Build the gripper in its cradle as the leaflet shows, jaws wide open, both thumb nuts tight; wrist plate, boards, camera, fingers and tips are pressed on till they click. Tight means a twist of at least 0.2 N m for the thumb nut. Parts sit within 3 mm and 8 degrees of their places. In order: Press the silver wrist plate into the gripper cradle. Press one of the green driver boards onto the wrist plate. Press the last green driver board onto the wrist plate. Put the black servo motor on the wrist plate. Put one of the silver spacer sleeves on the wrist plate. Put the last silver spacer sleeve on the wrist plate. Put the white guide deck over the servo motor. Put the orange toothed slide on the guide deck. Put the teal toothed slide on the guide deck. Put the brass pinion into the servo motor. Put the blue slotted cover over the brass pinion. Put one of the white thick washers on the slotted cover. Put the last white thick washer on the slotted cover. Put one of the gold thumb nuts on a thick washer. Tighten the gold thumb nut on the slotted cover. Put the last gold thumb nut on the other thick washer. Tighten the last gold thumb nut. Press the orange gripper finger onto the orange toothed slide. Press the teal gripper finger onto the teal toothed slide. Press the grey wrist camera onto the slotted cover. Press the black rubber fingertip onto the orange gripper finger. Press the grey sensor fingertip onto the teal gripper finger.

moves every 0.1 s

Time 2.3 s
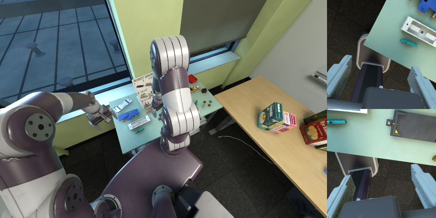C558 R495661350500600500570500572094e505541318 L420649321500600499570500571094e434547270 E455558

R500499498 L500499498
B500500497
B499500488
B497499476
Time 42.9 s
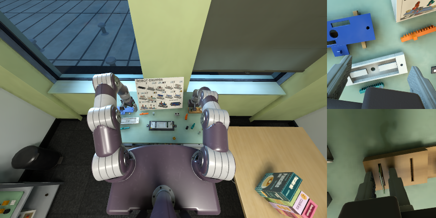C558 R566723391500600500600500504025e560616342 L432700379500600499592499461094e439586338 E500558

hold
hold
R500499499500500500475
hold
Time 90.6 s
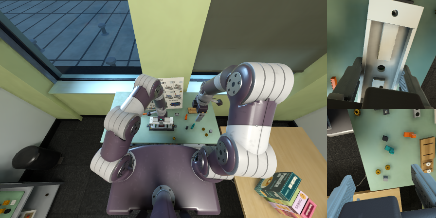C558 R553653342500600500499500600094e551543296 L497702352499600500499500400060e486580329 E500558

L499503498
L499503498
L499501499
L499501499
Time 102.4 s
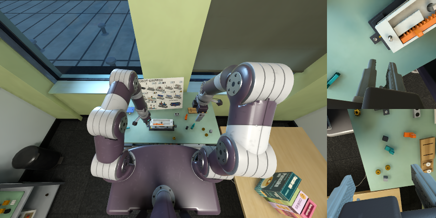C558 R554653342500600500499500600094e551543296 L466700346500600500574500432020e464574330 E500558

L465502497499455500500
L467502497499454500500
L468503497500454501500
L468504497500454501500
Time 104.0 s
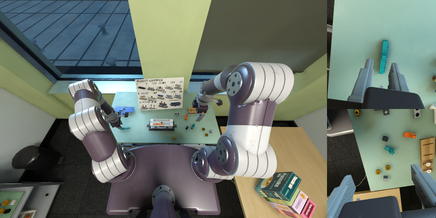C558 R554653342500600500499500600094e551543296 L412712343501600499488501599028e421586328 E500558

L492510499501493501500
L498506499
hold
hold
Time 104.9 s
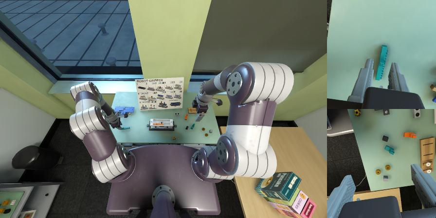C558 R554653342500600500499500600094e551543296 L412716344500600500484500599028e420590328 E500558

L508518503
L505523501
L502520500
L501514500
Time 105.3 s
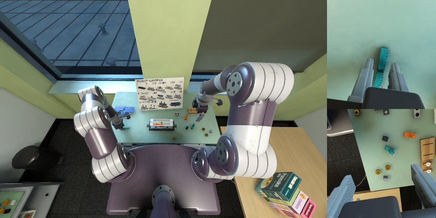C558 R554653342500600500499500600094e551543296 L413724345500600499484501599028e420598331 E500558

hold
L501501499
hold
L500499499500500500472
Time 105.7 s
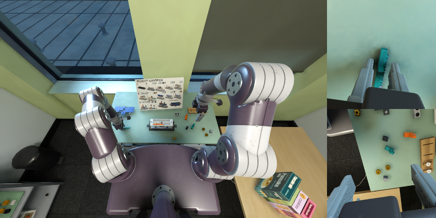C558 R554653342500600500499500600094e551543296 L414726345500600500484500599025e420600331 E500558

hold
hold
hold
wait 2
L501492499500502500500
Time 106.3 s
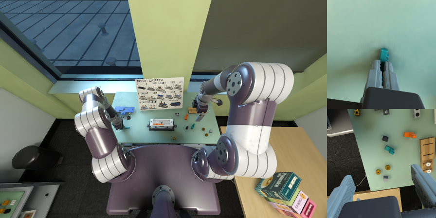C558 R554653342500600500499500600094e551543296 L413726345500600499484501599007e420600331 E500558

L503484500500505500500
L511477500500512500500
L519473501500519500500
L529472502500527500500
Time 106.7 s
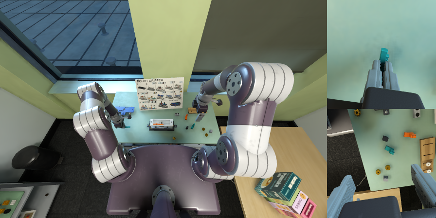C558 R554653342500600500499500600094e551543296 L418717345500600500501500600007e424591331 E500558

L536473504500534500500
L540477504499538500500
L540481504499540500500
L540484504499541499500
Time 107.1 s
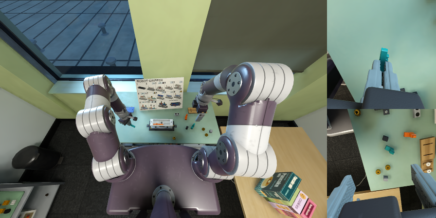C558 R554653342500600500499500600094e551543296 L433707347499600500551501586007e437582332 E500558

L539486504500542499500
L539487503500543499500
L539488504500543500500
L539489504499544500500
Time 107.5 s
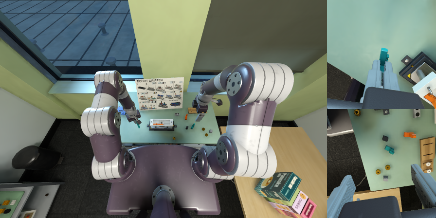C558 R554653342500600500499500600094e551543296 L449702349499600500592501540007e450577332 E500558

L538490504499544500500
L538491504500543499500
L538492504500544499500
L538493503500543499500
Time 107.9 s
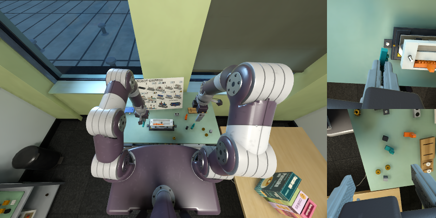C558 R554653342500600500499500600094e551543296 L464698351499600500597501477007e462574331 E500558

L539493504500543500500
L540494504500542500500
L541495505500542500500
L543496504499541499500
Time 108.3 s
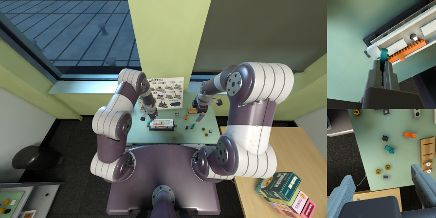C558 R553653342500600500499500600094e551543296 L481696353499600500566501425007e474573329 E500558

L544497504499539499500
L545499505500537499500
L543503505500534499500
L537509504500527499500
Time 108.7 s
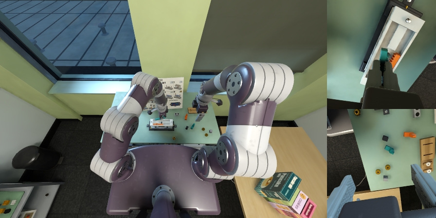C558 R553653342500600500499500600094e551543296 L500696356499600499517500401007e485577327 E500558

L528515502500519499500
L515517501501510499500
L504515500
L499509500
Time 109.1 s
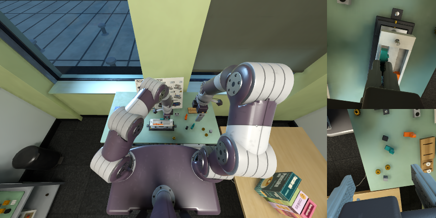C558 R553653342500600500499500600094e550543296 L507703356499600500499500400007e490584328 E500558

hold
L499500499500500500500
hold
L499499499
hold
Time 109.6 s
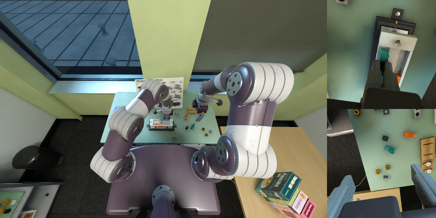C558 R553653342500600500499500600094e550543296 L507704356499600500499500400007e490585328 E500558

hold
hold
L499502499
L499504498
L499504498
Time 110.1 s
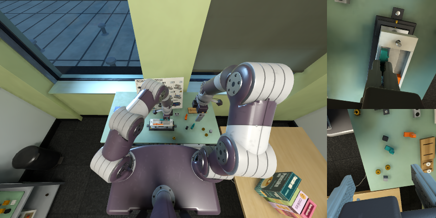C558 R553653342500600500499500600094e551543296 L507705356499600500499500400007e490585328 E500558

L500502499
L500501500
L500502500
L500504499
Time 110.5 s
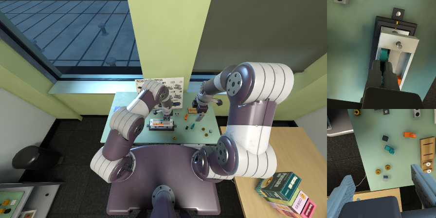C558 R553653342500600500499500600094e551543296 L507706356499600500499500400007e491587329 E500558

L499505499
L499506499
L499505500
L500503500
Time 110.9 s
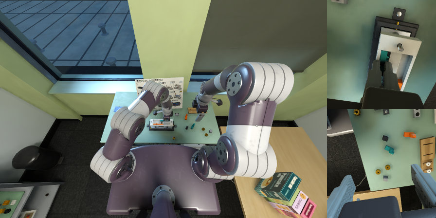C558 R553653342500600500499500600094e551543296 L507709356499600500499499400007e491589329 E500558

hold
hold
hold
L499501499500500500513
hold
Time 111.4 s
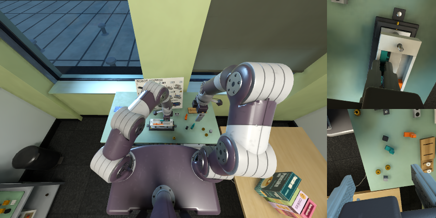C558 R553653342500600500499500600094e551543296 L507709357499600499499499400020e491589329 E500558

hold
hold
R502496498 L500494498
R507490497 L499485499
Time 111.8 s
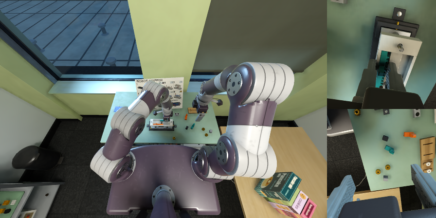C558 R554653342500600500499500600094e551543295 L507708356499600499499499400020e491589329 E500558

R515480496 L504478492500502500500
R524470494 L511475478500506500500
R529466493 L520482463500510500500
R528467492 L526496451500514500500
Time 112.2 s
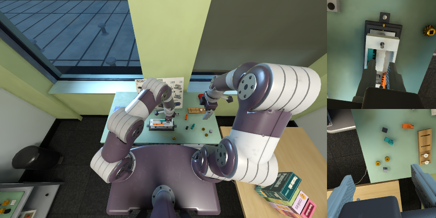C558 R563642340499600501499499600094e553539288 L512700348499600500491500400020e494580323 E500558

R523473494 L528511447500516500500
R516481497 L528522449499516500500
R508489499 L523527457499514500518
R503495499 L517530466499511499500
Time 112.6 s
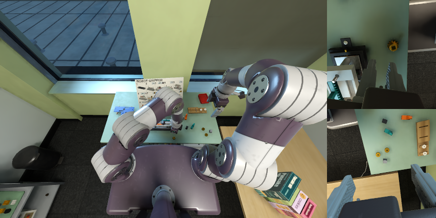C558 R570634339499600500499500600094e554537284 L523707329498600500469500405028e506584313 E500558

L510527479500507499500
L504522489500504499500
R498499499 L501514496
R498499499500501500500
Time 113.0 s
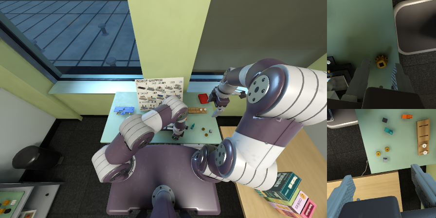C558 R570633339500600500499500600094e554537284 L526717323499600500463500407038e511592311 E500558

L499501499
hold
hold
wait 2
R498499499
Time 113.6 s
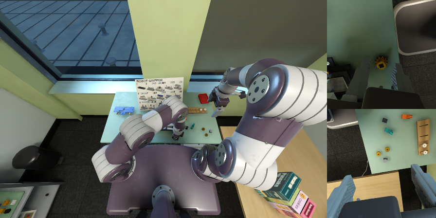C558 R570633339500600500500500600094e554537284 L526717323500600500463500407038e511592311 E500558

hold
R498499499
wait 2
L495503500500499500500
L492507500500498500500
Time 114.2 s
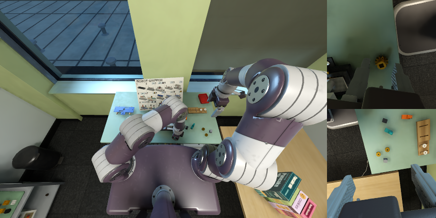C558 R570633339500600500500500600094e554537284 L525718323499600500463500407038e511593312 E500558

L492513501500498500500
L494517501
L496516500
L499511499
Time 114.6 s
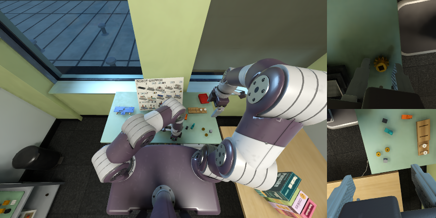C558 R570633339500600500500500600094e554537284 L523724323499600500465499406038e511599313 E500558

L499505499
L499501499
hold
L500499499500500500462
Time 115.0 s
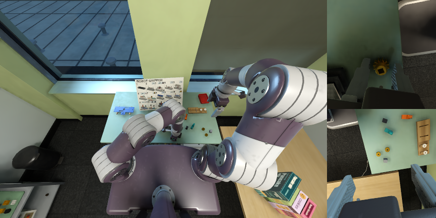C558 R570633339500600500500500600094e554537284 L523726323499600500465500406038e511600313 E500558

hold
hold
hold
hold
hold
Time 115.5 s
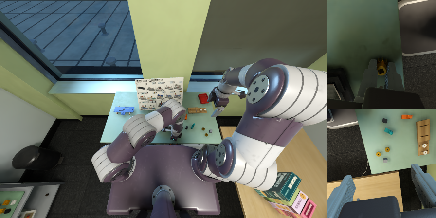C558 R570633339500600500500500600094e554537284 L523726323499600500465499406017e511600313 E500558

L499492499500498500500
L498484500500495500500
L497476501500490500500
L495470503500484500500
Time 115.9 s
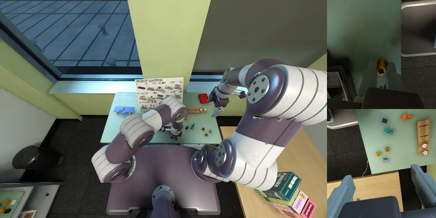C558 R570633339500600500500500600094e554537284 L523718324500600500475500403017e510595313 E500558

L491464507500476500500
L487461513500468500500
L481465519500463500500
L477471523500462501500
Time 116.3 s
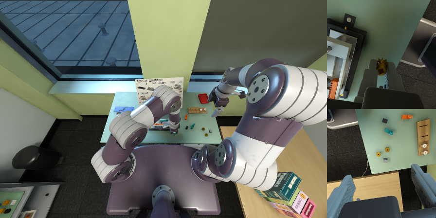C558 R570633339500600500500500600094e554537284 L517704330500600500522500402017e503581314 E500558

L473478527500461501500
L471484529500461500500
L470490531500463500500
L470496532500466501500
